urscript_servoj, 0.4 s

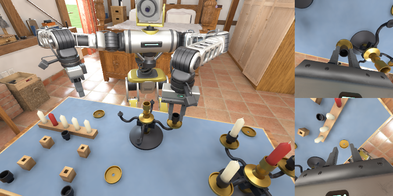R joints 118 75 -104 114 102 -99 100, 370 -340 165, 0 0 -100, -88 -48 0, 38. L joints 102 6 -98 56 -76 91 -148, 545 28 147, 0 0 -100, -29 -96 0, 26. Torso joints 350. Base. Camera 889 -120 488, -80 10 -59, 12 99 1
servoj([2.0642, 1.3056, -1.8224, 1.9889, 1.7808, -1.7246, 1.7506]) # right
rq_move(167) # right
servoj([1.7865, 0.1013, -1.7151, 0.9712, -1.3258, 1.5947, -2.5747]) # left
rq_move(194) # left
set_torso([0.350])
set_base([0.000, 0.000, 0.0000])

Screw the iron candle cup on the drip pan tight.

servoj([1.8044, 0.0978, -1.7504, 0.9637, -1.2914, 1.5804, -1.7049]) # left
rq_move(170) # left
set_base([0.000, 0.000, -0.0003])
